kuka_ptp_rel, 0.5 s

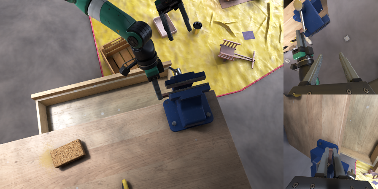R joints -41 28 53 -17 -53 -44, 427 100 243, 52 14 -84, -85 0 -53, 12. L joints -2 -38 107 5 21 -33, 288 199 392, 100 0 0, 0 88 48, 52. Torso joints 572. Base. Camera 663 -9 1010, -31 6 -95, 25 97 -2

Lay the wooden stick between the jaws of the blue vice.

R: PTP_REL {A1 1.43, A2 9.23, A3 -16.17, A4 5.77, A5 2.18, A6 -2.32}
R: GRIP(0.0)
L: PTP_REL {A1 0.20, A2 -0.05, A3 0.03, A4 -0.52, A5 -0.01, A6 0.48}
